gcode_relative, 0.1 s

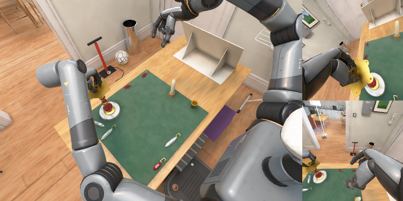R 574 -134 421, 12 47 -88, 93 -37 -8, 33, tips 17 13 123, 27 80 125, 6 44 75, -13 40 67. L 712 141 253, -1 -2 -100, -56 83 -1, 22, tips 17 -25 124, 25 -64 125, 6 -63 124, -13 -42 57. Camera 240 243 762, 39 -37 -84, -72 -70 -3

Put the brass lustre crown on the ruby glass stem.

T2 G91 G1 X-0.3 Y-0.9 Z-0.7 A0.0 B0.0 C0.0 S7.5
